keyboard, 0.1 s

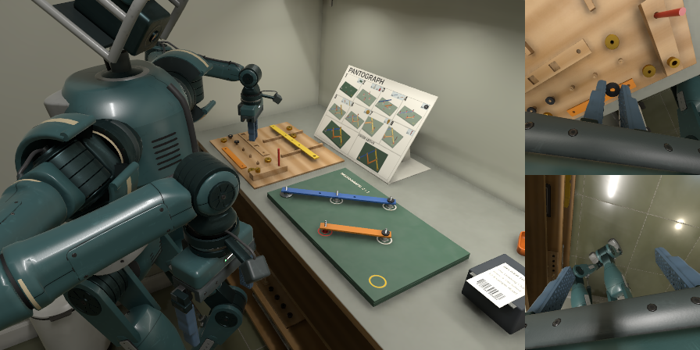R -73 445 376, -1 100 0, -58 0 -82, 110. L -49 565 1195, 0 100 1, -26 1 -97, 19. Base. Camera 676, -2 52 86, 100 3 0

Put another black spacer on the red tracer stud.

L> d17 r3 s22 e5 x19
